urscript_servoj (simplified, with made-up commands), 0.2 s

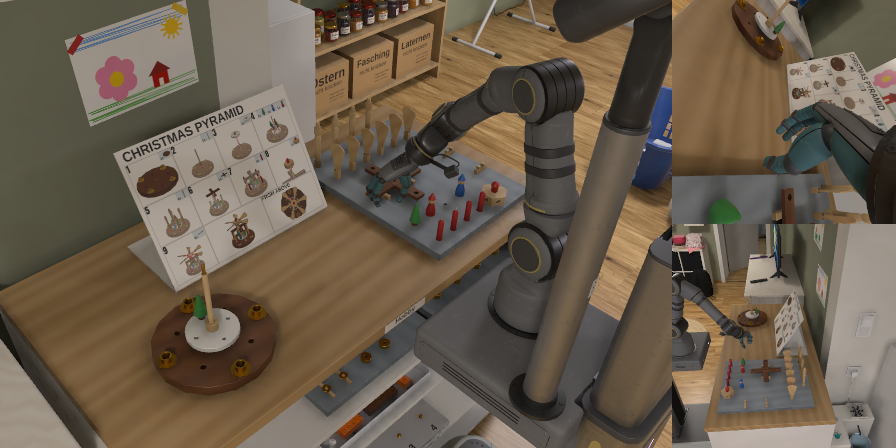R joints 9 9 -11 125 -122 -47 57, 433 -20 113, 13 -4 -99, 53 85 4, 34, tips 13 16 105, 20 63 105, 5 63 105. Torso joints 584. Base. Camera -308 861 971, 56 -54 -63, -69 -72 1
servoj([0.1627, 0.1629, -0.1921, 2.1757, -2.1251, -0.8183, 1.0035])
rq_move(146)
set_thumb([0.013, 0.016, 0.105])
set_index([0.020, 0.063, 0.105])
set_middle([0.005, 0.063, 0.105])
set_torso([0.584])
set_base([0.000, 0.000, 0.0000])

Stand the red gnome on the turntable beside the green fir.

servoj([0.2735, 0.1696, -0.2903, 2.1516, -2.1719, -0.8878, 0.9096])
set_thumb([0.012, 0.015, 0.105])
set_base([0.000, 0.000, 0.0004])
